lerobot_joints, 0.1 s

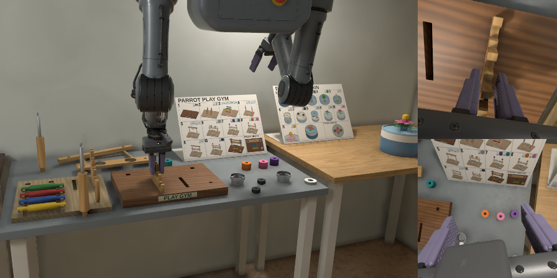R joints -6 -8 6 139 22 -107 -48, 408 -257 435, 47 17 -87, 34 -94 0, 94. L joints -27 6 -10 102 -4 -74 19, 243 209 90, 0 0 -100, -6 100 0, 24. Torso joints 739. Base. Camera -1145 481 615, 91 -30 -28, -31 -95 3
{"right_j1.pos": -5.9, "right_j2.pos": -8.2, "right_j3.pos": 6.0, "right_j4.pos": 139.3, "right_j5.pos": 21.9, "right_j6.pos": -107.0, "right_j7.pos": -48.3, "right_grip.pos": 100, "left_j1.pos": -27.4, "left_j2.pos": 6.4, "left_j3.pos": -9.5, "left_j4.pos": 102.2, "left_j5.pos": -4.5, "left_j6.pos": -74.1, "left_j7.pos": 18.9, "left_grip.pos": 25, "t1.pos": 738.6, "forward.pos": 0.0, "left.pos": 0.0, "turn_left.pos": 0.0}

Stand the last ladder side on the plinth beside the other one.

{"right_j1.pos": -5.9, "right_j2.pos": -8.2, "right_j3.pos": 6.0, "right_j4.pos": 139.3, "right_j5.pos": 21.9, "right_j6.pos": -107.0, "right_j7.pos": -48.3, "right_grip.pos": 100, "left_j1.pos": -29.1, "left_j2.pos": 6.1, "left_j3.pos": -8.8, "left_j4.pos": 108.5, "left_j5.pos": -4.9, "left_j6.pos": -78.8, "left_j7.pos": 18.7, "left_grip.pos": 25, "t1.pos": 738.6, "forward.pos": -0.1, "left.pos": -0.1, "turn_left.pos": 0.0}
